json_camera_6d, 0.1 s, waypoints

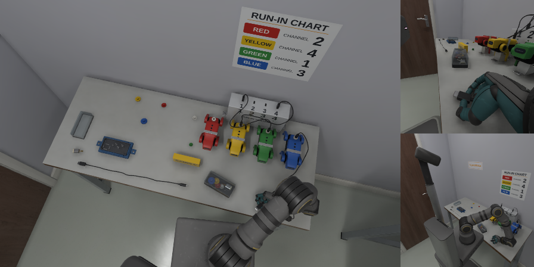R 249 309 1221, -54 62 58, -54 -78 32, 5, tips 15 25 90, 15 50 91, 5 36 59. Base. Camera 1245, 0 -38 -92
{"arm": {"position": [0.249, 0.309, 1.221], "rotation": [-0.647, 0.139, -0.750, -0.542, -0.775, 0.324], "gripper": 0.005, "thumb": [0.015, 0.025, 0.090], "index": [0.015, 0.050, 0.091], "middle": [0.005, 0.036, 0.059]}, "base": [0.000, 0.000, 0.000]}

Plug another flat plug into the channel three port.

{"arm": {"position": [0.249, 0.303, 1.208], "rotation": [-0.656, 0.128, -0.744, -0.529, -0.782, 0.331], "gripper": 0.000, "thumb": [0.015, 0.035, 0.086], "index": [0.017, 0.040, 0.087], "middle": [0.005, 0.036, 0.057]}, "base": [0.001, 0.000, 0.000]}
